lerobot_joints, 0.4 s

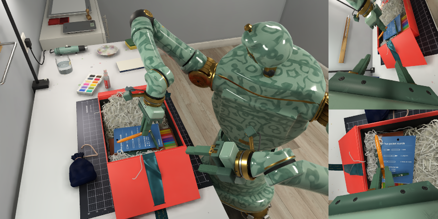R joints 8 128 27 129 130 -84 -64, 499 -318 139, 27 -14 -95, -62 -79 -6, 10. L joints 116 22 -72 86 -77 64 -128, 591 -86 232, -3 -88 -48, -16 48 -86, 70. Torso joints 97. Camera 988 28 774, -65 -36 -67, -48 88 0
{"right_j1.pos": 8.0, "right_j2.pos": 127.8, "right_j3.pos": 27.5, "right_j4.pos": 128.5, "right_j5.pos": 129.8, "right_j6.pos": -83.8, "right_j7.pos": -63.7, "right_grip.pos": 9, "left_j1.pos": 115.7, "left_j2.pos": 21.7, "left_j3.pos": -71.7, "left_j4.pos": 86.5, "left_j5.pos": -77.0, "left_j6.pos": 63.7, "left_j7.pos": -128.2, "left_grip.pos": 63, "t1.pos": 97.3}

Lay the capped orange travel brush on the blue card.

{"right_j1.pos": 6.7, "right_j2.pos": 133.9, "right_j3.pos": 17.2, "right_j4.pos": 135.6, "right_j5.pos": 119.5, "right_j6.pos": -79.9, "right_j7.pos": -38.1, "right_grip.pos": 0, "left_j1.pos": 115.7, "left_j2.pos": 21.7, "left_j3.pos": -71.7, "left_j4.pos": 86.5, "left_j5.pos": -77.0, "left_j6.pos": 63.8, "left_j7.pos": -128.3, "left_grip.pos": 63, "t1.pos": 97.2}
